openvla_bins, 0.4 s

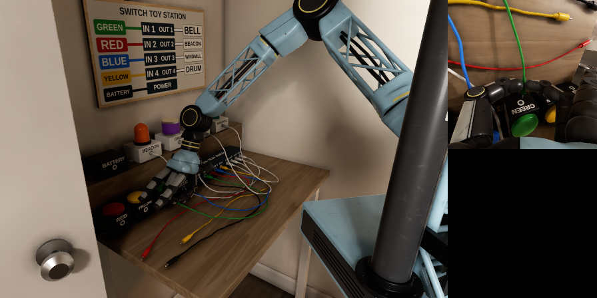R -149 174 934, -22 97 4, -54 -9 -84, 2, tips 0 -11 158, 30 122 160, 0 15 160, -30 125 156. Base. Camera 528, 0 -94 -35

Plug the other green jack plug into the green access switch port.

127 127 129 128 128 128 0 128 128 128 128 128 128 128 128 128 128 128 128 128 128 128
